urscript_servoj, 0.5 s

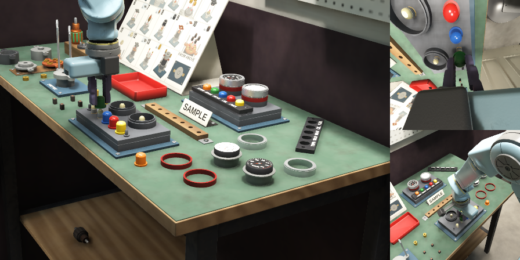R joints -26 27 -30 124 13 40 60, 466 13 73, 0 0 -100, -100 1 0, 18. Torso joints 502. Camera -80 -1146 496, 52 78 -36, 84 -55 3
servoj([-0.4486, 0.4693, -0.5220, 2.1571, 0.2232, 0.7050, 1.0394])
rq_move(192)
set_torso([0.502])

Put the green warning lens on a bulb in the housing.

servoj([-0.4204, 0.5071, -0.4905, 2.1689, 0.2762, 0.6499, 1.0195])
rq_move(202)
